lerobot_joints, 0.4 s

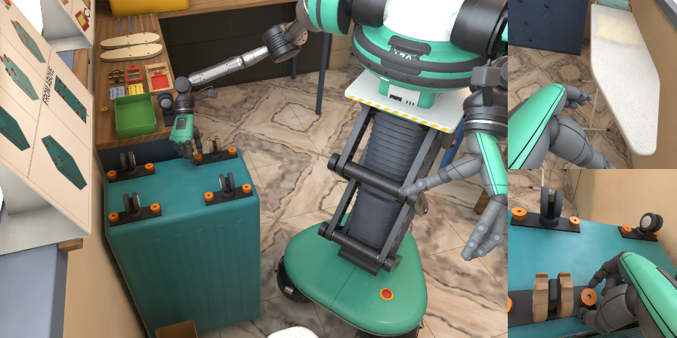R joints -20 37 31 77 85 -70 -62, 290 -503 729, -9 23 -97, 93 38 0, 20, tips 15 22 125, 15 71 125, 7 43 74, -9 41 65, -21 39 59. L joints 70 65 -57 135 -136 97 -34, 483 211 1109, 59 -40 -70, -36 -91 21, 96, tips 15 12 123, 21 -106 124, 4 -106 125, -13 -107 122, -28 -104 102. Torso joints 298. Base. Camera 944 232 1568, -58 -45 -68, -60 80 -2
{"right_j1.pos": -19.6, "right_j2.pos": 37.4, "right_j3.pos": 31.1, "right_j4.pos": 77.2, "right_j5.pos": 84.9, "right_j6.pos": -70.1, "right_j7.pos": -62.2, "right_grip.pos": 21, "right_thumb_x.pos": 14.8, "right_thumb_y.pos": 21.9, "right_thumb_z.pos": 124.5, "right_index_x.pos": 15.3, "right_index_y.pos": 71.1, "right_index_z.pos": 125.2, "right_middle_x.pos": 6.5, "right_middle_y.pos": 43.4, "right_middle_z.pos": 73.7, "right_ring_x.pos": -9.5, "right_ring_y.pos": 40.6, "right_ring_z.pos": 65.5, "right_little_x.pos": -21.0, "right_little_y.pos": 38.8, "right_little_z.pos": 59.3, "left_j1.pos": 70.2, "left_j2.pos": 65.5, "left_j3.pos": -57.3, "left_j4.pos": 135.2, "left_j5.pos": -136.1, "left_j6.pos": 96.6, "left_j7.pos": -34.4, "left_grip.pos": 100, "left_thumb_x.pos": 15.1, "left_thumb_y.pos": 12.0, "left_thumb_z.pos": 123.1, "left_index_x.pos": 21.1, "left_index_y.pos": -105.6, "left_index_z.pos": 124.2, "left_middle_x.pos": 4.0, "left_middle_y.pos": -106.2, "left_middle_z.pos": 125.3, "left_ring_x.pos": -12.6, "left_ring_y.pos": -106.9, "left_ring_z.pos": 121.5, "left_little_x.pos": -28.1, "left_little_y.pos": -104.4, "left_little_z.pos": 102.2, "t1.pos": 298.3, "forward.pos": 0.0, "left.pos": 0.0, "turn_left.pos": 0.0}

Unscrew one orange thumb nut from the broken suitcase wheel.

{"right_j1.pos": -20.1, "right_j2.pos": 37.5, "right_j3.pos": 31.5, "right_j4.pos": 78.0, "right_j5.pos": 84.9, "right_j6.pos": -70.3, "right_j7.pos": -61.7, "right_grip.pos": 21, "right_thumb_x.pos": 14.7, "right_thumb_y.pos": 22.5, "right_thumb_z.pos": 124.5, "right_index_x.pos": 14.3, "right_index_y.pos": 72.1, "right_index_z.pos": 125.2, "right_middle_x.pos": 6.5, "right_middle_y.pos": 43.5, "right_middle_z.pos": 73.7, "right_ring_x.pos": -9.5, "right_ring_y.pos": 40.6, "right_ring_z.pos": 65.5, "right_little_x.pos": -20.8, "right_little_y.pos": 38.7, "right_little_z.pos": 59.4, "left_j1.pos": 70.2, "left_j2.pos": 65.5, "left_j3.pos": -57.3, "left_j4.pos": 135.2, "left_j5.pos": -136.1, "left_j6.pos": 96.6, "left_j7.pos": -34.4, "left_grip.pos": 100, "left_thumb_x.pos": 15.1, "left_thumb_y.pos": 12.0, "left_thumb_z.pos": 123.1, "left_index_x.pos": 21.1, "left_index_y.pos": -105.6, "left_index_z.pos": 124.2, "left_middle_x.pos": 4.0, "left_middle_y.pos": -106.2, "left_middle_z.pos": 125.3, "left_ring_x.pos": -12.6, "left_ring_y.pos": -106.9, "left_ring_z.pos": 121.5, "left_little_x.pos": -28.1, "left_little_y.pos": -104.4, "left_little_z.pos": 102.2, "t1.pos": 298.3, "forward.pos": 0.0, "left.pos": 0.0, "turn_left.pos": 0.0}
